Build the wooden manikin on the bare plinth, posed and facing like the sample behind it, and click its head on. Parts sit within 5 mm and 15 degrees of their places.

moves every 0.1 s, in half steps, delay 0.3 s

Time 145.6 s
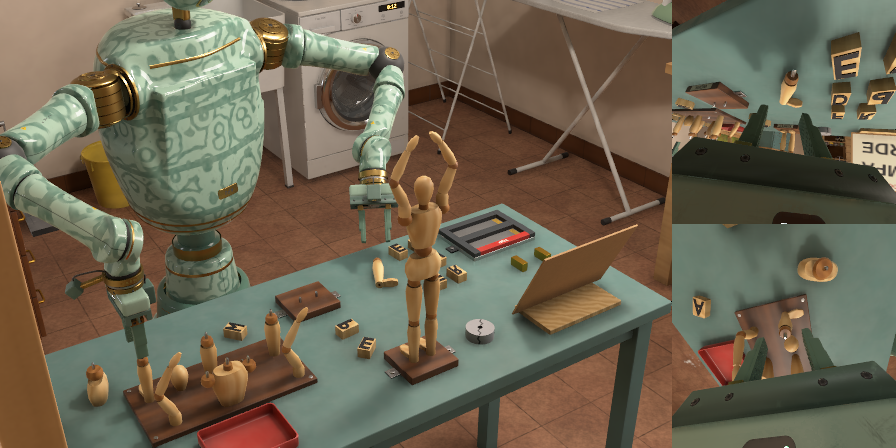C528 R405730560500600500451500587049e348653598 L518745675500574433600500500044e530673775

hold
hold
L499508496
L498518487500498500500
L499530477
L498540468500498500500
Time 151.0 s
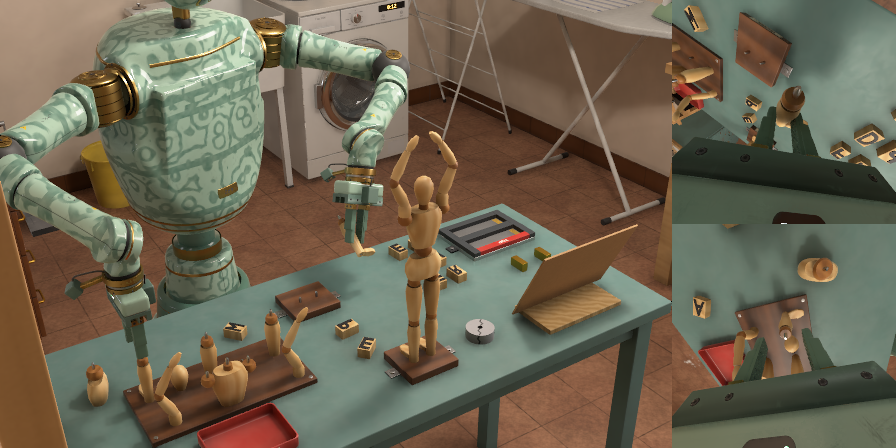C528 R405730560500600500451500587049e348653598 L505734655486589456566542562021e531667746

L479504490511476524500
L481504489511476524500
L481502489511476524500
L479502490511476524500
L479504490513476523500
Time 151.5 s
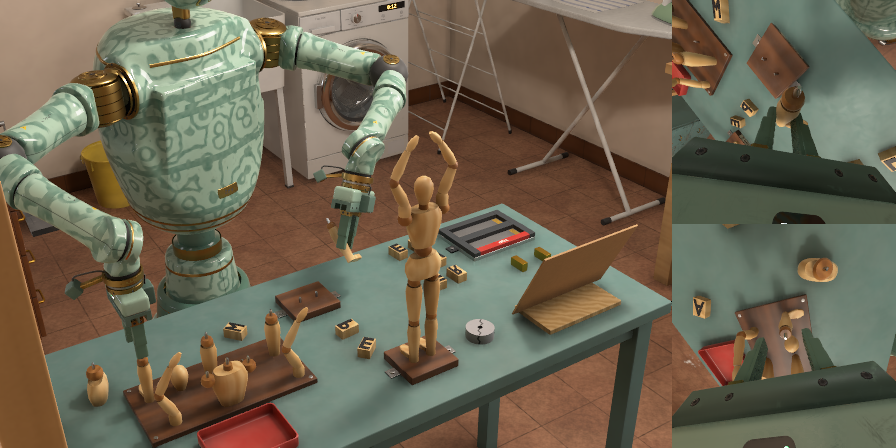C528 R405730560500600500451500587049e348653598 L499735652476589462540545580021e530668740

L479504490513476523500
L481502489510476522500
L481502489510476522500
L479504490513476523500
L478504488513476523500
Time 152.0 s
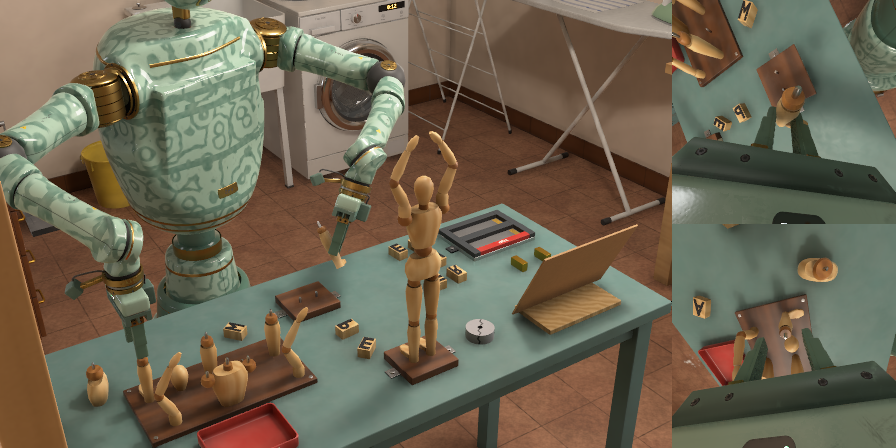C528 R405730560500600500451500587049e348653598 L494737649465587466512541590021e528670735

L480502487511476524500
L481502489511476524500
L481502489511476524500
L480502487511476524500
L480502487510476522500
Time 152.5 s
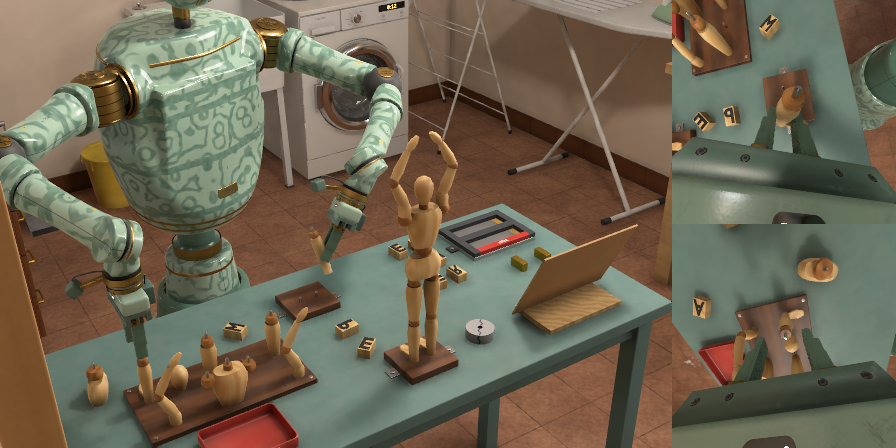C528 R405730560500600500451500587049e348653598 L488738645453581466480528594021e525673732

L483502489510478519500
L484500491510480519500e497504492
L488500493507486514500
L492500496503492508500
L496500498502496503500
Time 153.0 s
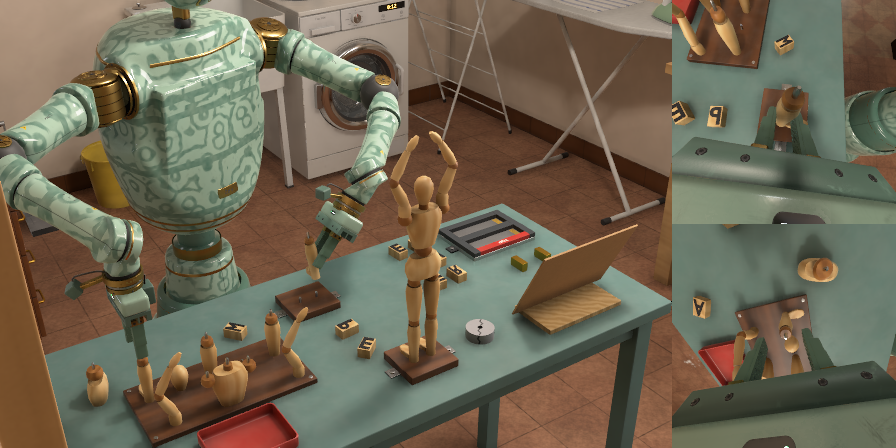C528 R405730560500600500451500587049e348653598 L482739642444574463454510588021e523677730

hold
hold
hold
hold
hold
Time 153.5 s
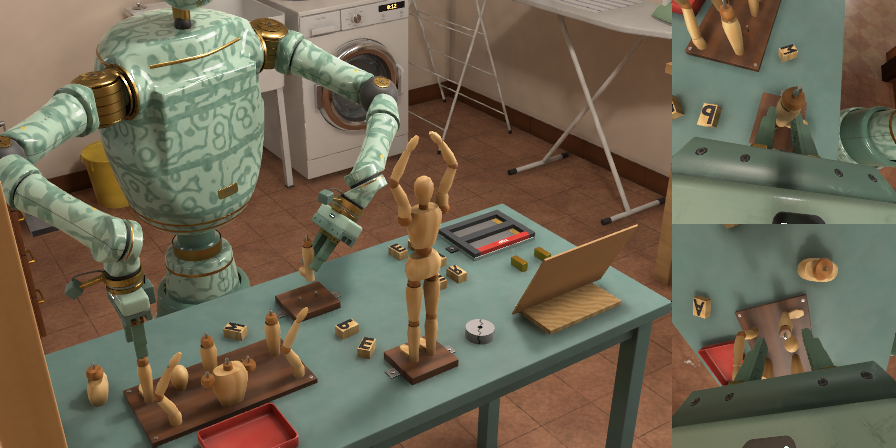C528 R405730560500600500451500587049e348653598 L481739640441571461447502585021e523677729

hold
L507508503498498501500
L512518504
L509522503
L507522503500498500500
L503520501
L501518502
L500518500
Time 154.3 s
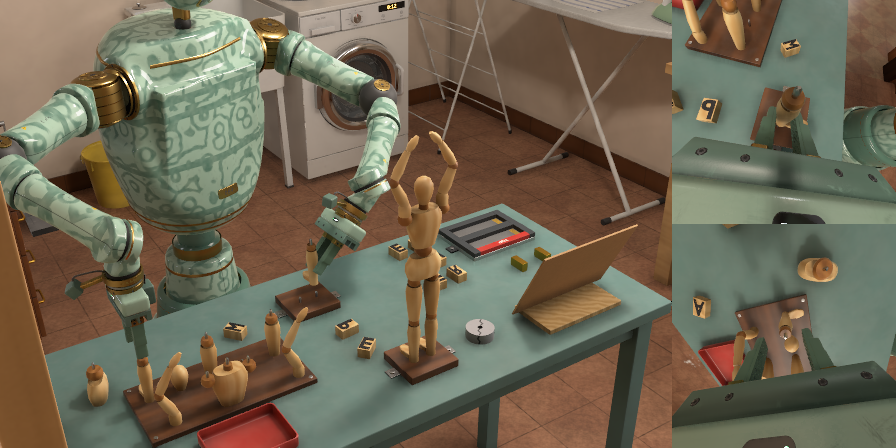C528 R405730560500600500451500587049e348653598 L483742641441571461446503584021e522680730

L500518500499500498500
L501520502
L499518503
L498510501
hold
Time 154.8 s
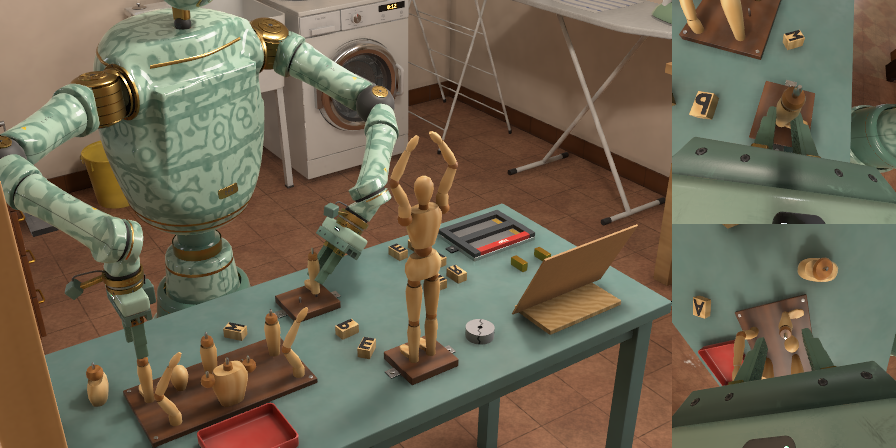C528 R405730560500600500451500587049e348653598 L483748641442571460446503584021e521683730

hold
L498502501500500500520
hold
hold
hold
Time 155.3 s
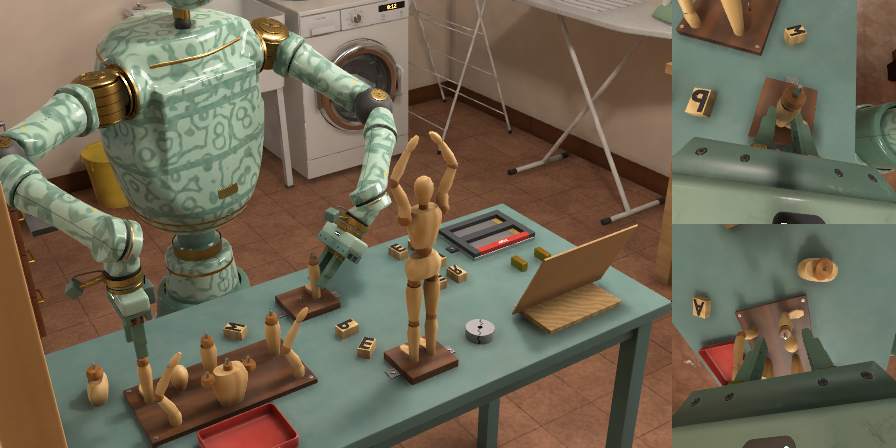C528 R405730560500600500451500587049e348653598 L483750641442571460446503584021e520685729

L504492502
L510482508
L519464514
L529444522
L538434532
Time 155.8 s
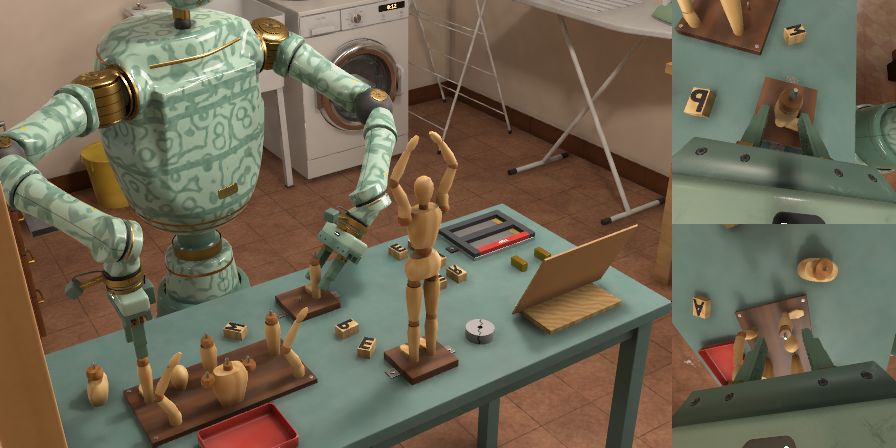C528 R405730560500600500451500587049e348653598 L483750641442571460446503584041e520685730

L544432541
L549436552
L554440563
L556444571
L559446574e518458574
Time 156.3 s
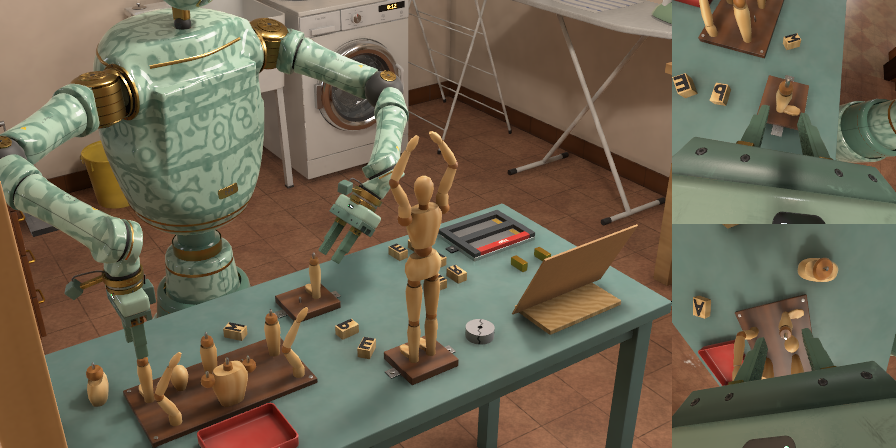C528 R405730560500600500451500587049e348653598 L492735648442571459445504584041e528676739

L557448575e512464569
L557446575e506470568
L559446574
L560446576
L557446575
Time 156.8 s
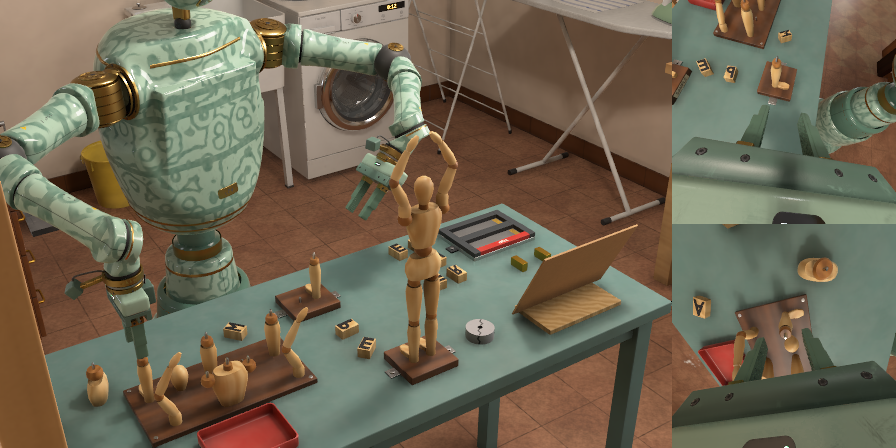C528 R405730560500600500451500587049e348653598 L508720667442571459446504584041e533665759

L559446574501500502500
L557450572
L551452567
L543460553
L529474536
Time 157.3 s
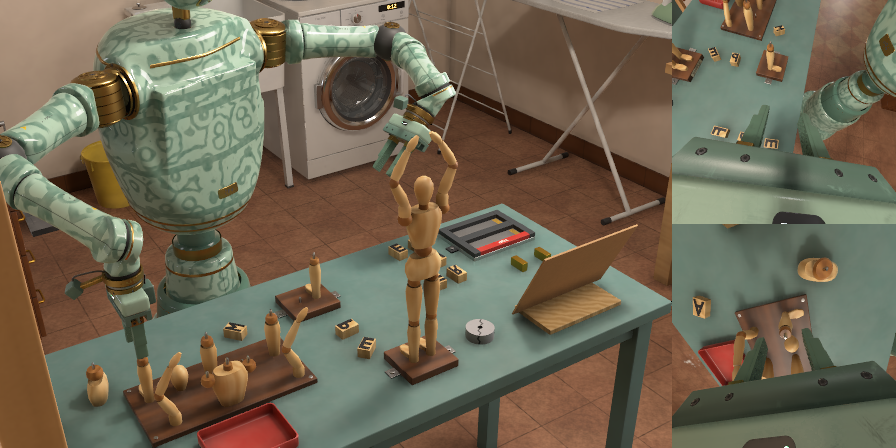C528 R405730560500600500451500587049e348653598 L524705688442571459445504584041e533658777

L516486521
L506494508
hold
hold
R501508502
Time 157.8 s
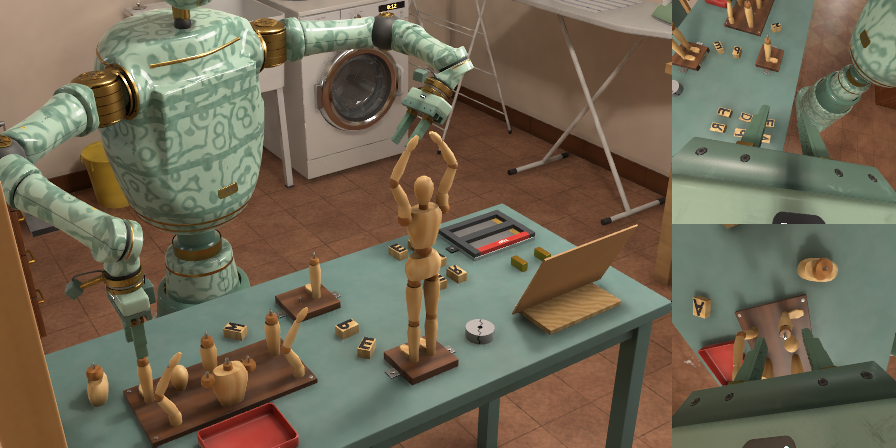C528 R405730560500600500451500587049e348653598 L534696700442571459446504584041e531654785

R501520502
R501538502
R501554502
R498560501
R500558500
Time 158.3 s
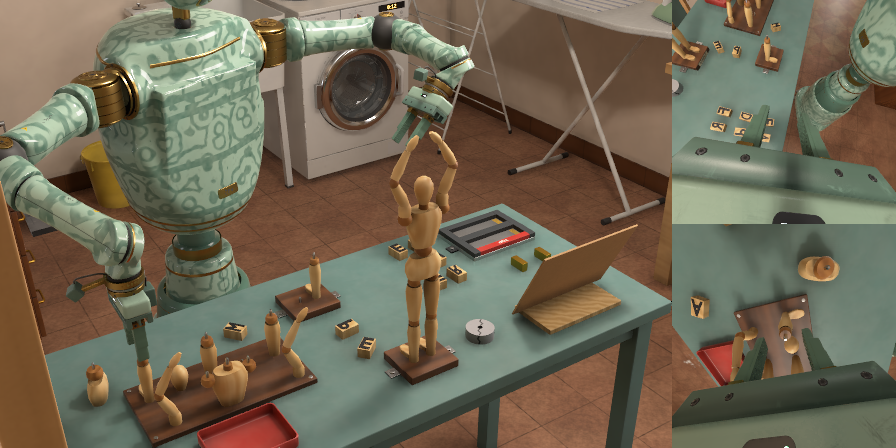C528 R405732560500600500451500587049e349654598 L534696700442571460446503584041e531654785

R500544500
R498530501
R498520501
R501516502
hold
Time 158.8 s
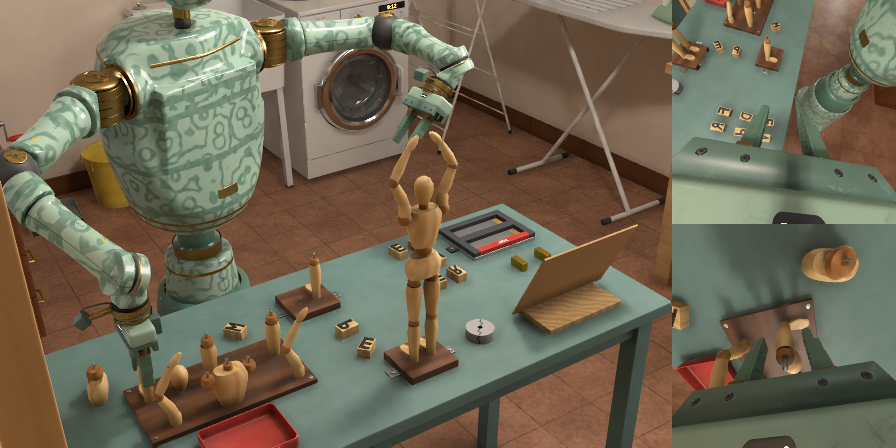C528 R405746560500600500451500587049e353659597 L534696700442571460446503584041e531654785

hold
hold
R498498501500498500461
hold
R500500500
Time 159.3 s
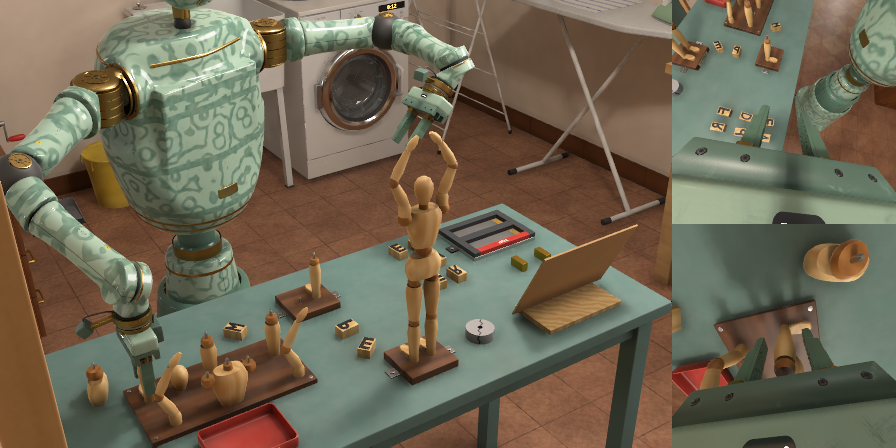C528 R405751560500600500451500587049e354661597 L534696700442571460446503584041e531654785

hold
hold
hold
R500488500
R500472500
R499454503
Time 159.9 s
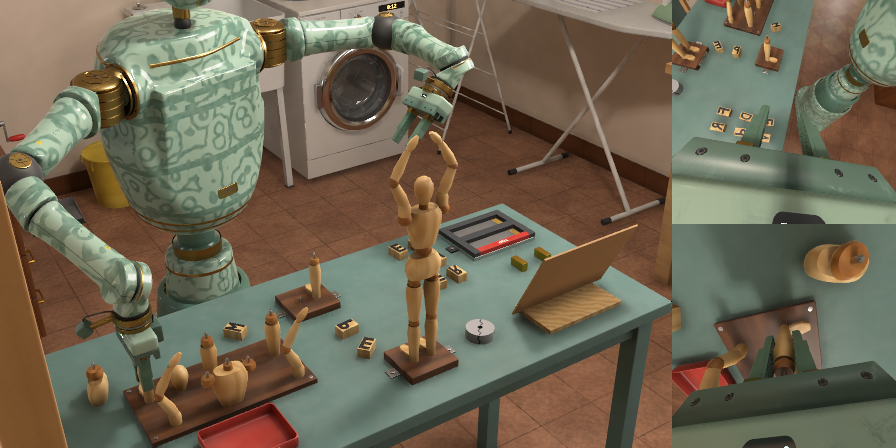C528 R405751560500600500451500587024e354661597 L534696700442571460446503584041e531654785

R504440509
R518436531
R532442556e489474502
R544466574e502482499
R551490584e514494496
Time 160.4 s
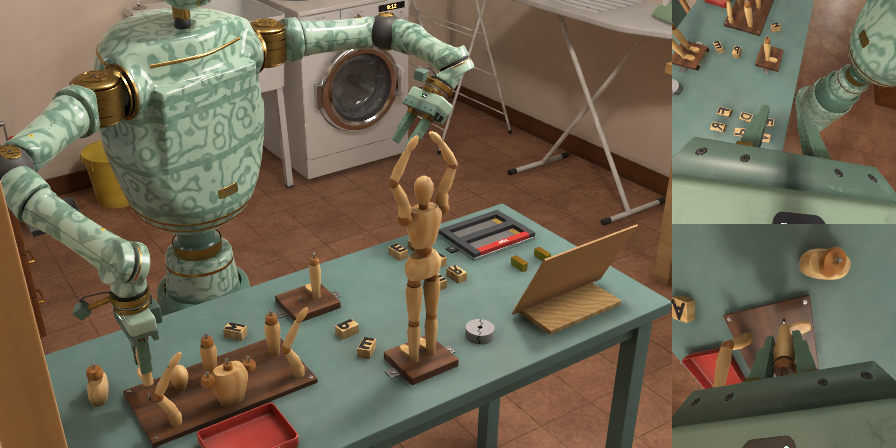C528 R406740562501600500451501587024e351657598 L534696700442571460446503584041e531654785

R553500587
R554502589
R556502588
R557502587
R562502583
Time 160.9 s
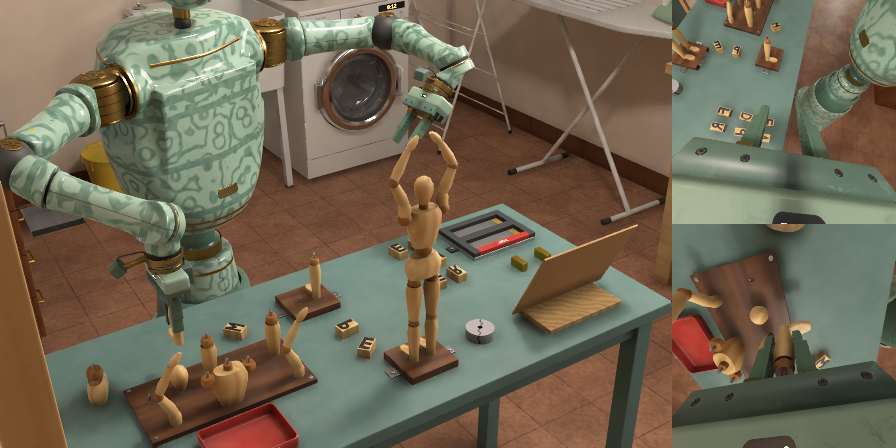C528 R420734584500600499451501587024e353654597 L534696700442571460446503584041e531654785

R567502580502502499500
R571502575e583504495
R575502570
R581500564
R583502560
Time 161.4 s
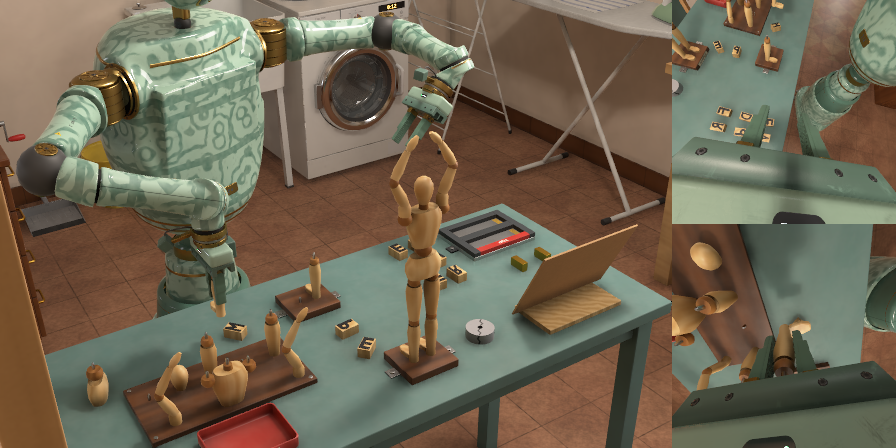C528 R437735606500600500451500587024e368656594 L534696700442571460446503584041e531654785

R585502556
R585500556
R580500552
R570500545
R551500531
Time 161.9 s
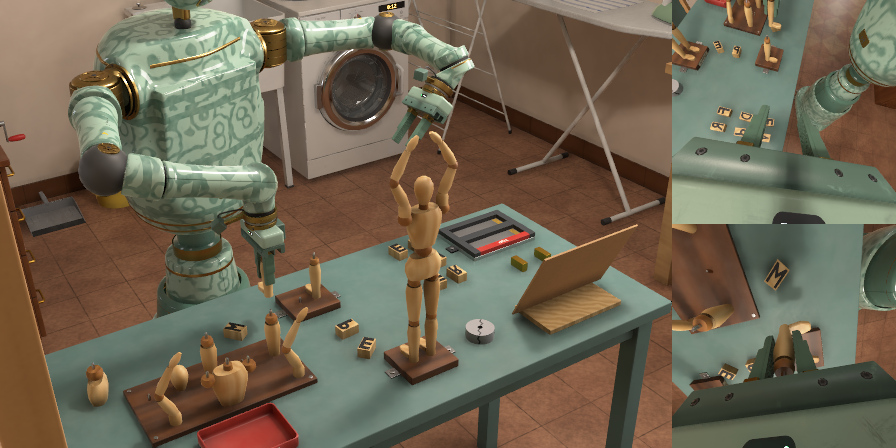C528 R461735623499600500451500587024e395658597 L534696700442571460446503584041e531654785

R531500518
R513498508
hold
hold
hold
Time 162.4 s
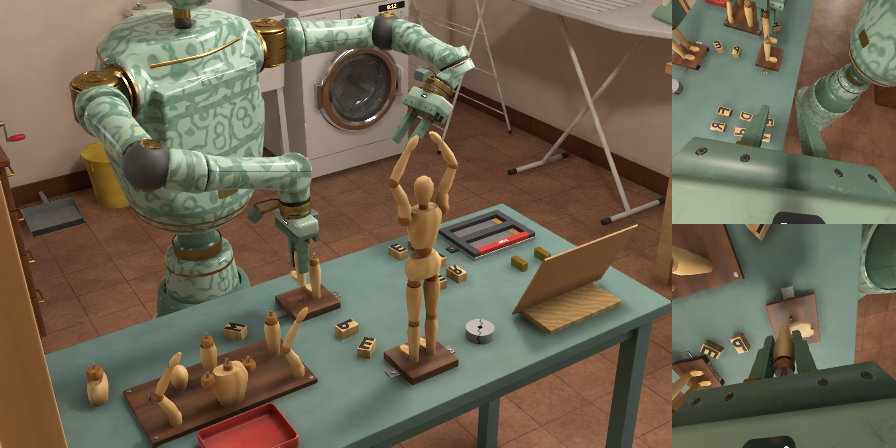C528 R475736632500600500451500587024e412660604 L534696700442571460446503584041e531654785

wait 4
R495508503
R493518507500498500500
R491526511
R489530512
R491526508
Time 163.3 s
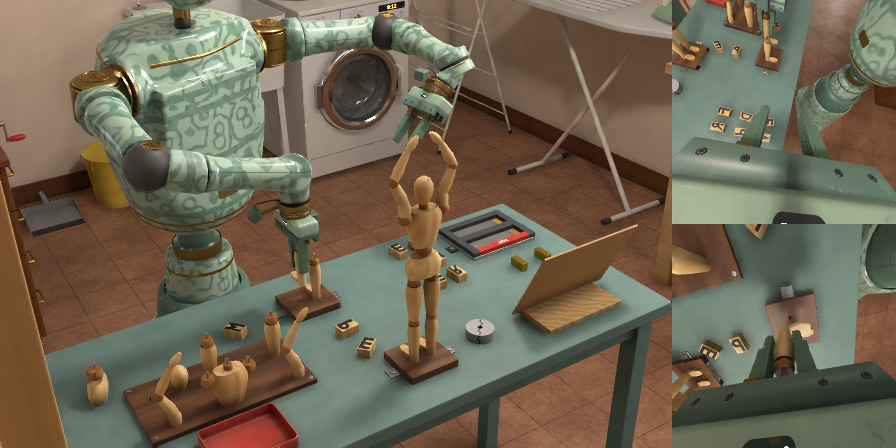C528 R475736632500600500451500587024e412661604 L534696700442571460446503584041e531654785

R496520505499498498500
R498518501
R498516501500500500500
R498516501
R500516500
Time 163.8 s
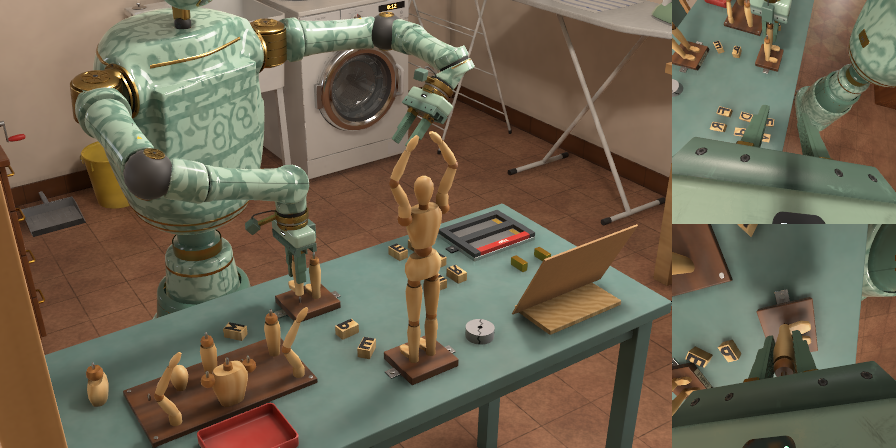C528 R473744635501600499450501587024e412665605 L534696700442571460446503584041e531654785

R500516500
R500516500
hold
R498502501
hold
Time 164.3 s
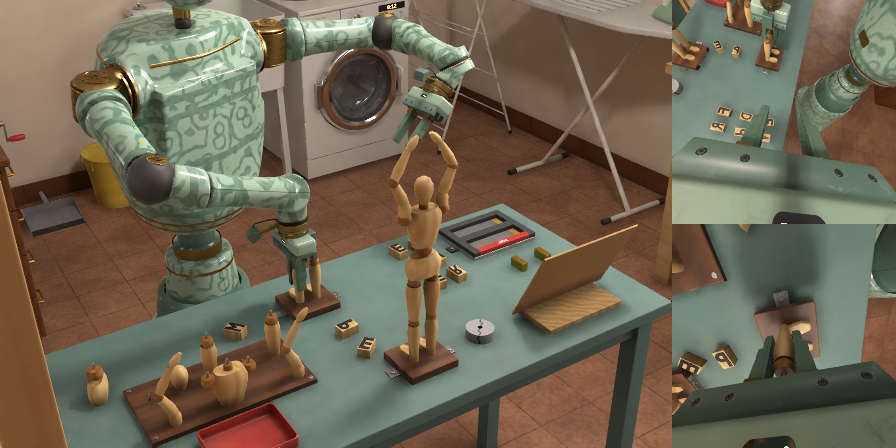C528 R473749635500600500450501587024e412668606 L534696700442571460446503584041e531654785

hold
R497502499500500500520
hold
R500500500
hold
R493496497
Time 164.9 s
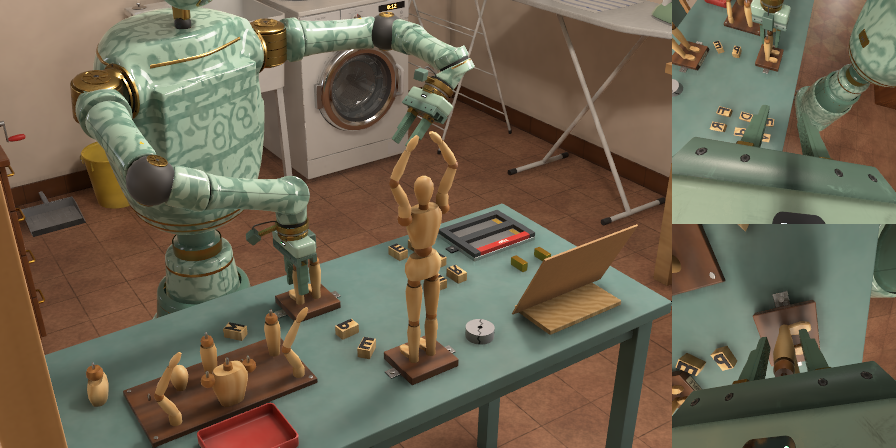C528 R473750635501600500450501587044e412669606 L534696700442571460446503584041e531654785

R484490491
R470478477
R455464460
R459452441500500500504
R480446422
R495450410499502503503
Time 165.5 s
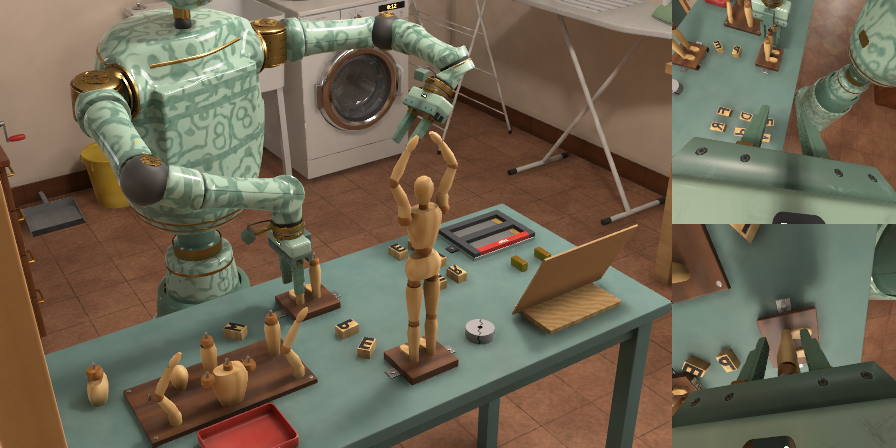C528 R470747632501600499450501587044e409667603 L534696700442571460446503584041e531654785

R501458403
R498468403500500500504
R489480407
R486488425500500500500
R489494450
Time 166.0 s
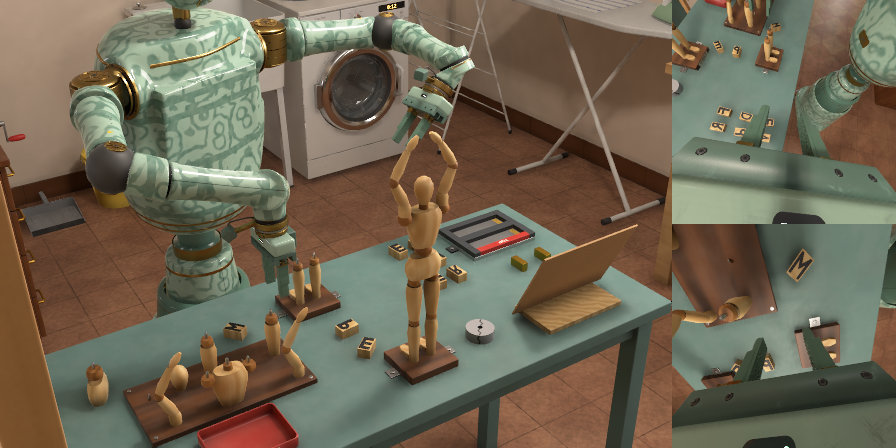C528 R464735610500600499451501587051e397657597 L534696700442571460446503584041e531654785

R494498473
hold
R499500498
hold
hold
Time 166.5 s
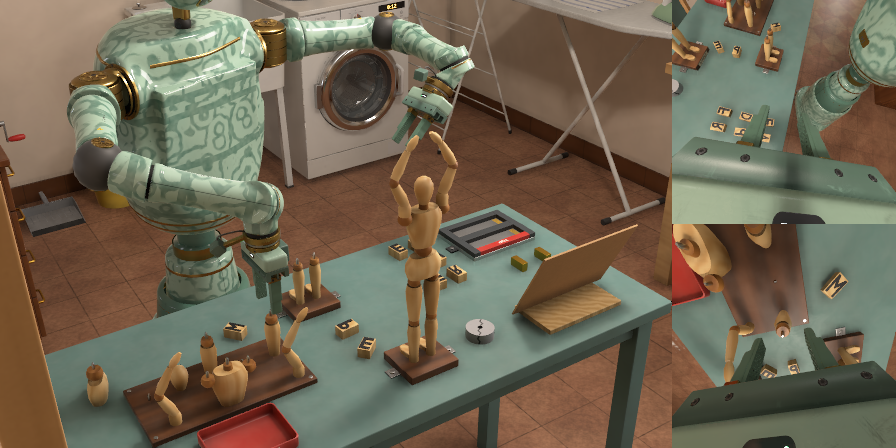C528 R462732593500600500451500587055e393655596 L534696700442571460446503584041e531654785

hold
R498506501
R498518501
R497538499
R497552499
R498558501
R498556501
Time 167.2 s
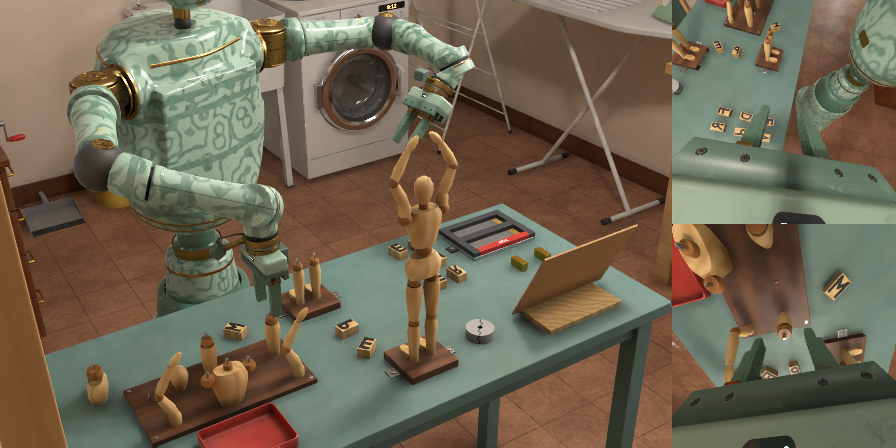C528 R461734592500600500451500587055e393657596 L534696700442571460446503584041e531654785

R498544501
R500530500
R500522500
R500516500
hold
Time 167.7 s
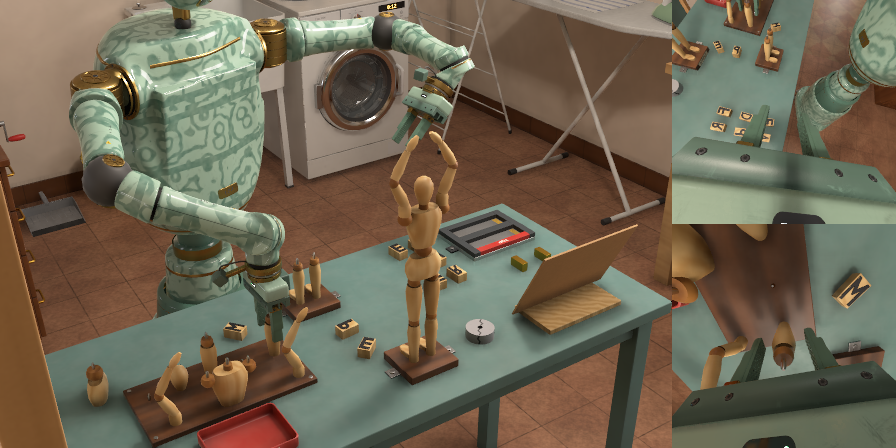C528 R461748592500600500451500587055e395665598 L534696700442571460446503584041e531654785

R498500501
R498498501500502500461
hold
R500500500500500500500
hold
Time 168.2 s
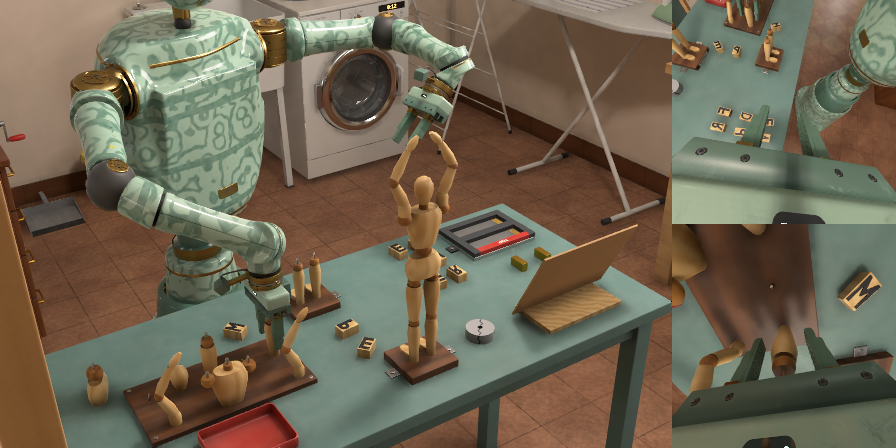C528 R461752592500600500451500587055e396667598 L534696700442571460446503584041e531654785

hold
hold
R498488501
R498474501
R501456504
R505442511
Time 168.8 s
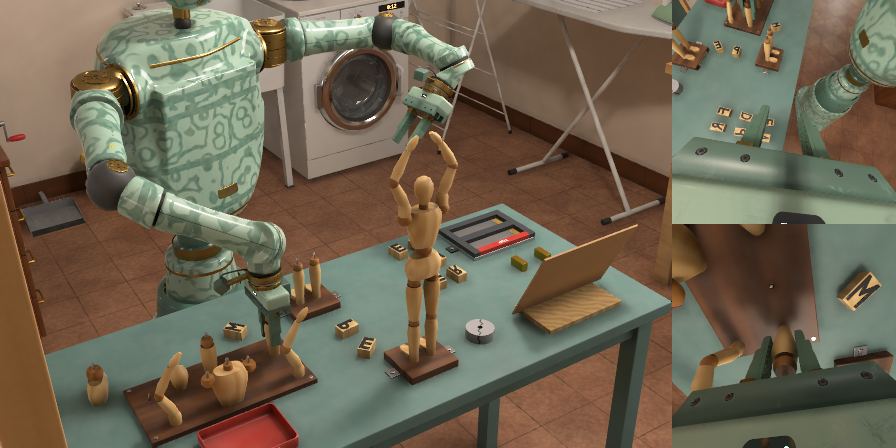C528 R461752592500600500451500587030e396667598 L534696700442571460446503584041e531654785

R516438535
R529440558
R536442572
R539446577
R537448578
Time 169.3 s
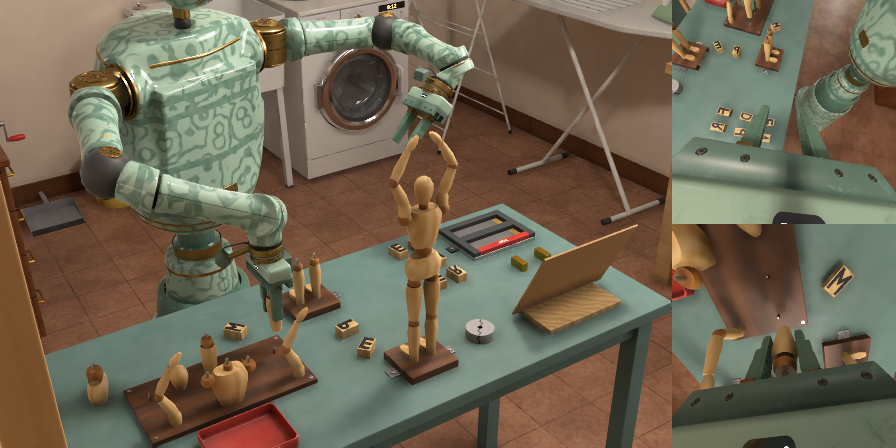C528 R464738598500600500451501587030e395660597 L534696700442571460446503584041e531654785

R537450578
R537450578
R539450577
R536454572
R530458564
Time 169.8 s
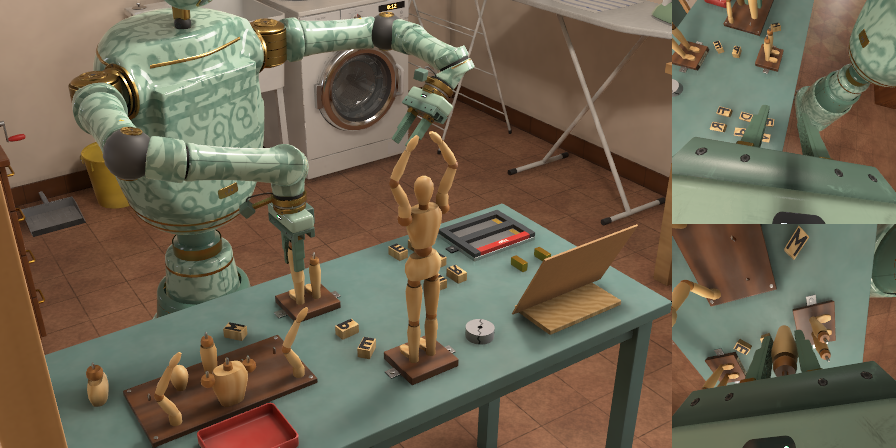C528 R475724619500600499451501587030e406653601 L534696700442571460446503584041e531654785

R521470546
R513482527
R505492511
R499496503
R498498501
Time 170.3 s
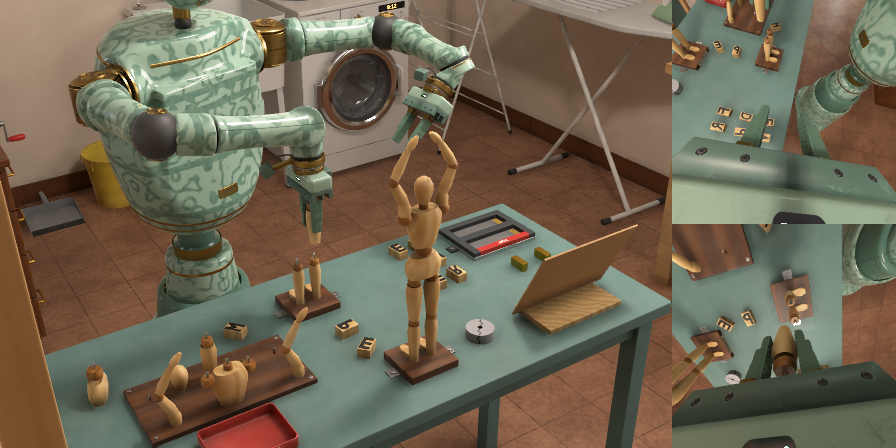C528 R483713635500600499451501587030e418647607 L534696700442571460446503584041e531654785

hold
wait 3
R496508505
R493518512503500501500
R491526516
R489530517
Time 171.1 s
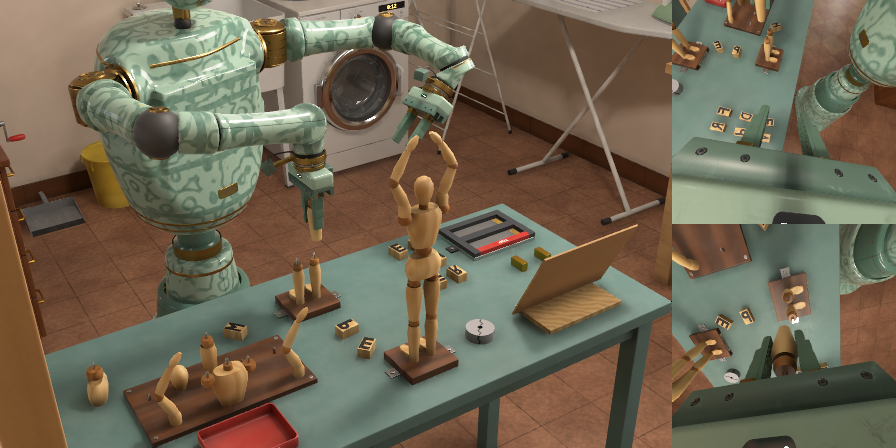C528 R484712636500600500451500587030e418646608 L534696700442571460446503584041e531654785

R492528513501500502500
R496520505
R498516501
R498516501
R500516500
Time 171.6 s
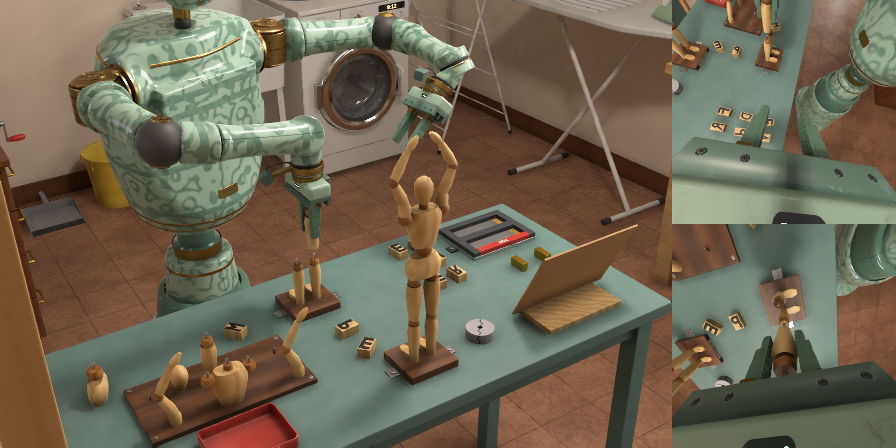C528 R482720640499600501451498587030e419651608 L534696700442571460446503584041e531654785

R500516500
R498516501
R498516501
R500510500
hold
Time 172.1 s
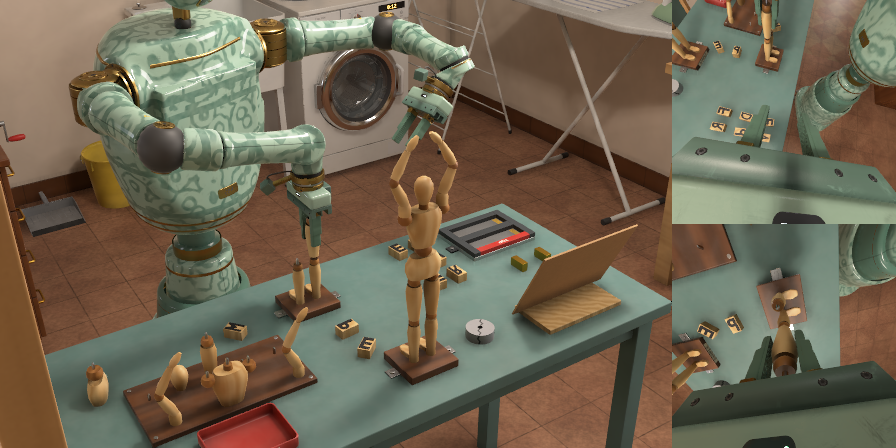C528 R482725640499600501451498587030e419653608 L534696700442571460446503584041e531654785

hold
R500502500500500500520
hold
hold
hold
R493494497
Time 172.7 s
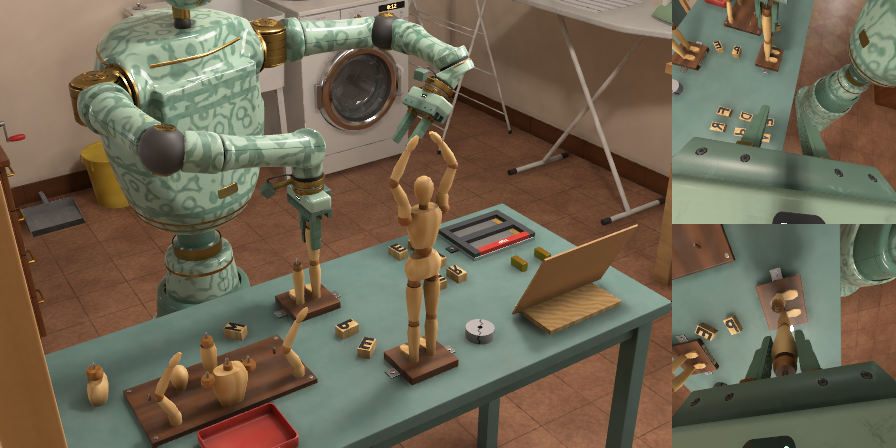C528 R482726640499600501451498587030e419655608 L534696700442571460446503584041e531654785

R483490492
R468486480
R450480464
R437482445
R433492432
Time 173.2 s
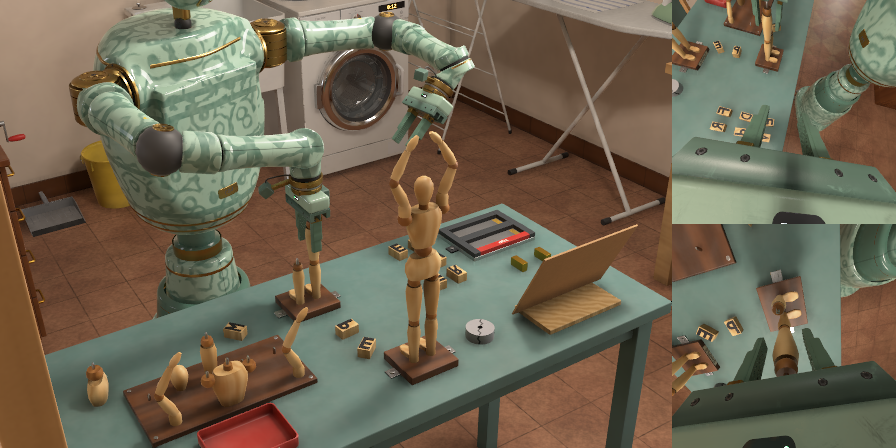C528 R480726639499600501451498587050e418654607 L534696700442571460446503584041e531654785

R434502422500500500503
R440510417
R444514415498500501500
R443514413
R444514415
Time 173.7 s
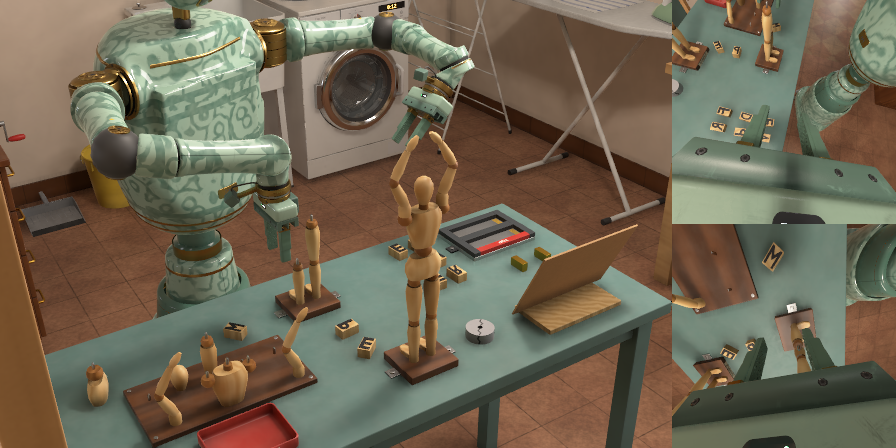C528 R464723623500600502451499587053e399651598 L534696700442571460446503584041e531654785

R444516415497500499500
R444516415497500499503
R444514415
R446514418
R449512426
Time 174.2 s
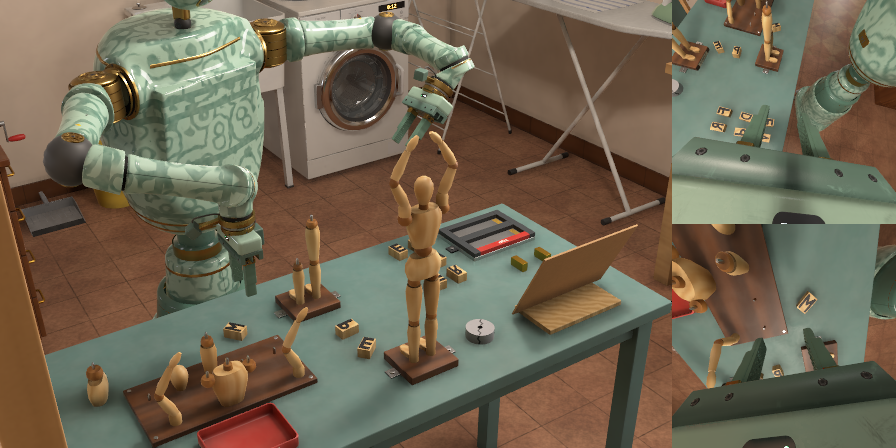C528 R450727602500600501451499587053e379652594 L534696700442571460446503584041e531654785

R459510441
R475506462
R487504480
R496500493
hold
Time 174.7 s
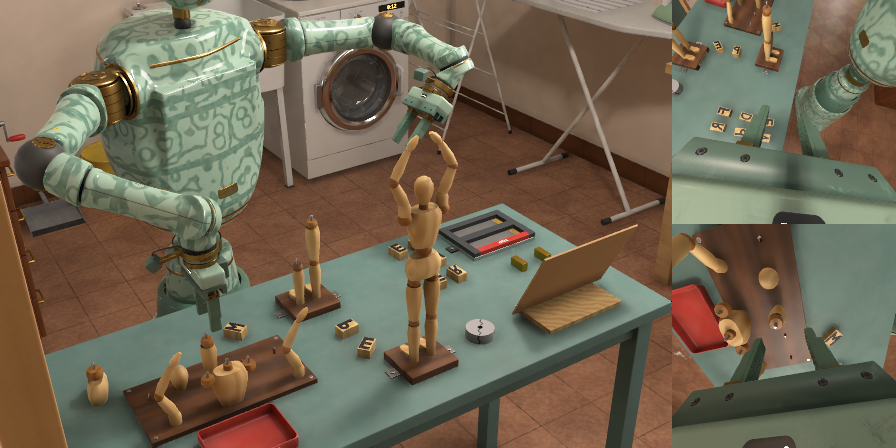C528 R434731579500600501451499587056e368653594 L534696700442571460446503584041e531654785

R500498500
hold
hold
R498512501
R498530501
R500552500
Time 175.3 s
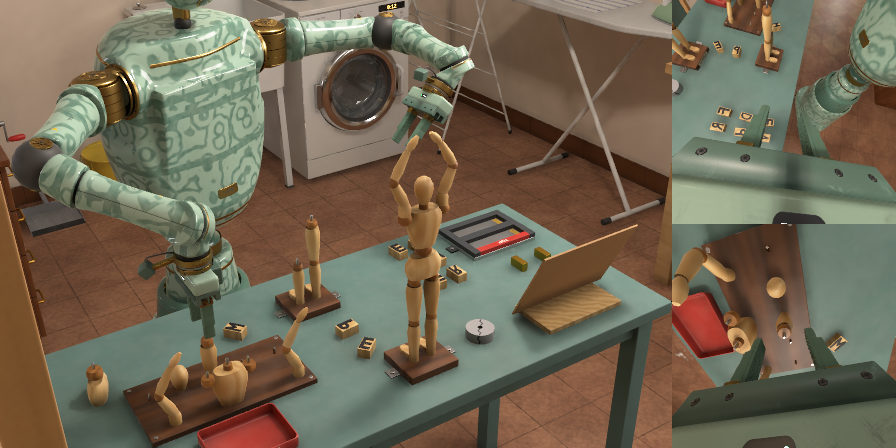C528 R432732576500600500451500587056e367653594 L534696700442571460446503584041e531654785

R500570500
R498564501499500498500
R499548503
R501534502
R500522500
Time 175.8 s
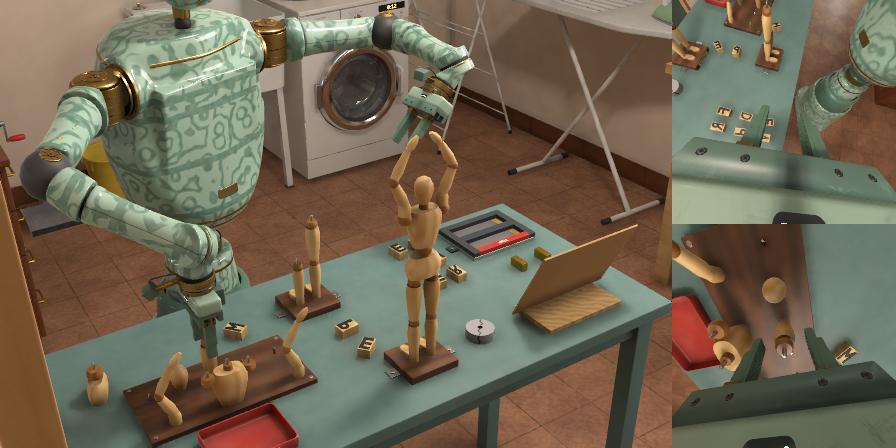C528 R432745576499600500451499587056e369658594 L534696700442571460446503584041e531654785

R500510500
R498502501
hold
R498498501500500500460
hold
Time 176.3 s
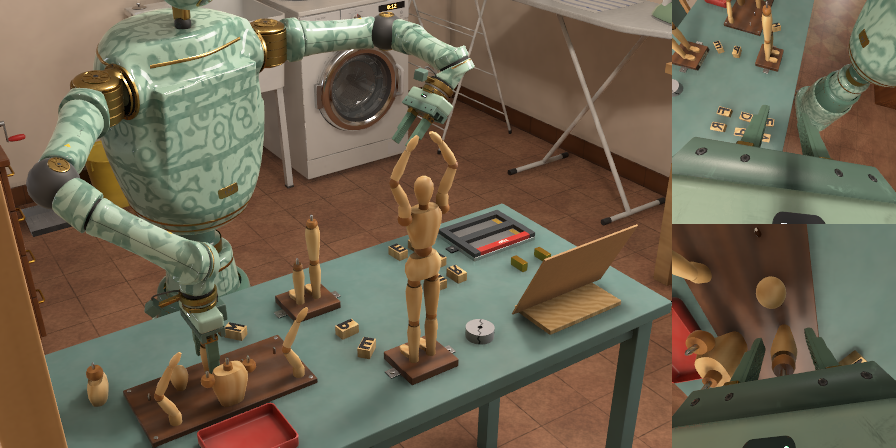C528 R432752576500600500451500587056e371663595 L534696700442571460446503584041e531654785

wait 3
R500500500
hold
hold
R500488500
R500476500
R501460504
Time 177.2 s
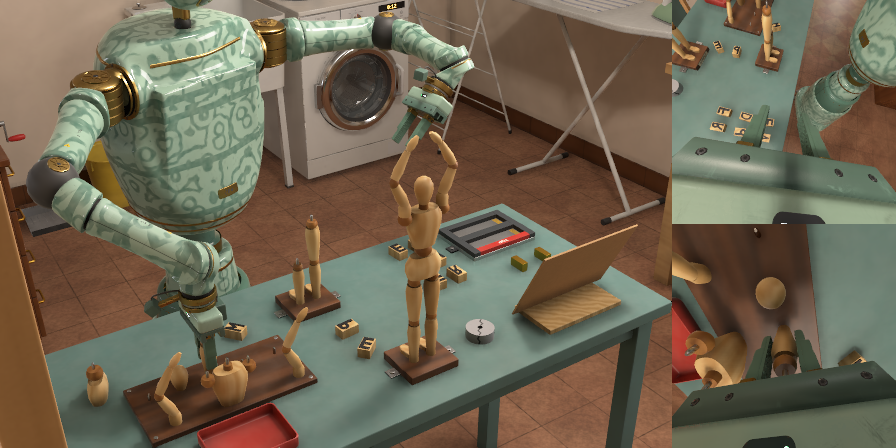C528 R432752576500600500451500587030e371663595 L534696700442571460446503584041e531654785

R506448508
R522444529
R539446551
R549454566
R554462570
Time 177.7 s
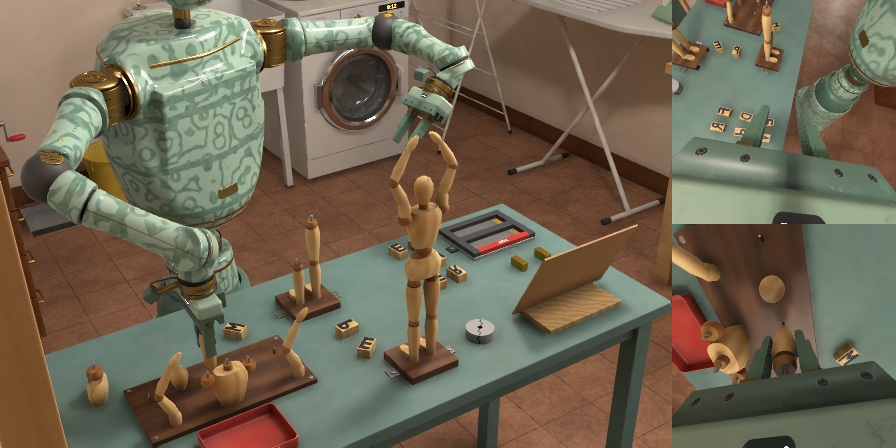C528 R433744577500600500451501587030e369659594 L534696700442571460446503584041e531654785

R555464572
R555462572
R553464573
R553464573
R555462572
